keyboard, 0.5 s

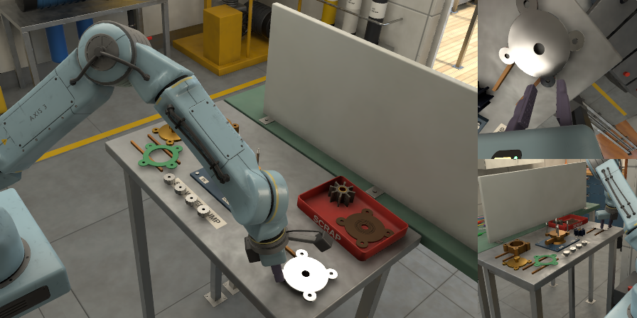R 101 684 564, 26 97 1, 5 0 -100, 33. Base. Camera 717, 3 60 80, 100 -4 0

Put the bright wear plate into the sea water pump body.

> d6 f10 w3 e1 x5
